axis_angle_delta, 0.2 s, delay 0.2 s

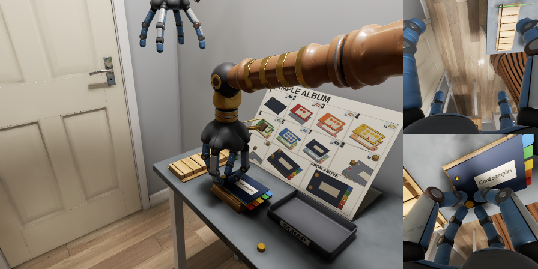R 530 218 64, 0 -1 -100, -93 -37 0, 26, tips 0 -23 178, 22 -1 179, 0 23 179, -23 0 178. L 590 582 391, -1 0 -100, 64 -77 0, 195, tips 0 110 179, 110 0 179, 0 -110 179, -110 0 179. Base. Camera 122 -224 496, 53 72 -45, 80 -60 0

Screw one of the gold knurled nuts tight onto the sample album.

right position: -0.1 0.0 0.0; rotation: 0.00 0.01 1.00 44.6; gripper: 2.7; thumb: 0.0 0.0 0.0; index: 0.1 0.1 0.0; middle: 0.0 0.0 0.0; ring: 0.0 0.0 0.0
left position: -0.1 0.0 0.1; rotation: -0.51 -0.86 0.07 0.1
base: 0.0 0.0 0.0
